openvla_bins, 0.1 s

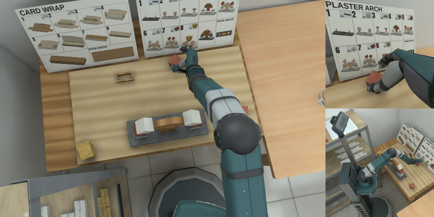R 66 -216 1072, -53 -12 84, 49 -85 19, 71, tips 15 4 125, 21 90 125, 4 90 125. Base. Camera 1087, 1 -22 -98

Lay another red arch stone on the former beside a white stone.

128 130 135 128 128 128 166 128 130 128 128 126 128 128 126 128 128 128 128
